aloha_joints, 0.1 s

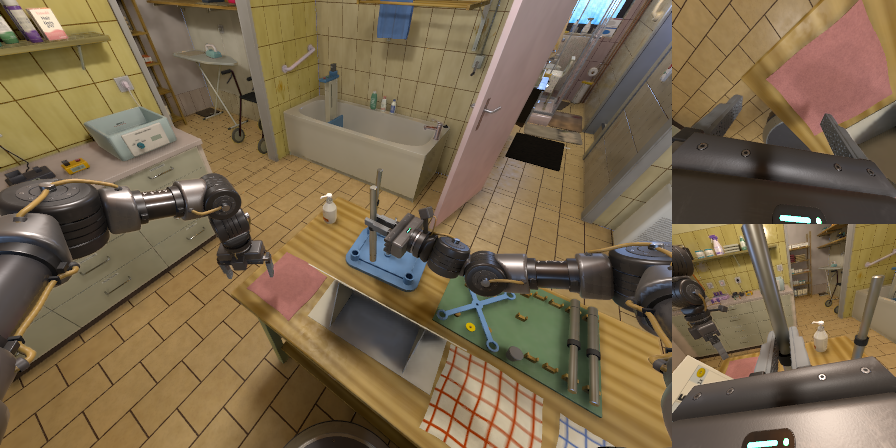R joints 66 47 -107 106 30 -10 61, 610 -123 265, 69 72 -6, 72 -69 7, 16. L joints 84 26 -106 82 -71 -3 146, 563 227 107, 0 0 -100, 0 -100 0, 110. Torso joints 714. Base. Camera 132 -4 729, 71 -3 -71, -5 -100 0
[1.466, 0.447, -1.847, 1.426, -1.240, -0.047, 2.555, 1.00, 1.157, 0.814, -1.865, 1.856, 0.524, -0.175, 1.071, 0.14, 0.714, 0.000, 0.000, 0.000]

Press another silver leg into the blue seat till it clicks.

[1.466, 0.448, -1.847, 1.426, -1.240, -0.047, 2.555, 1.00, 1.112, 0.678, -1.828, 1.679, 0.605, -0.191, 1.143, 0.00, 0.714, 0.000, 0.000, 0.000]
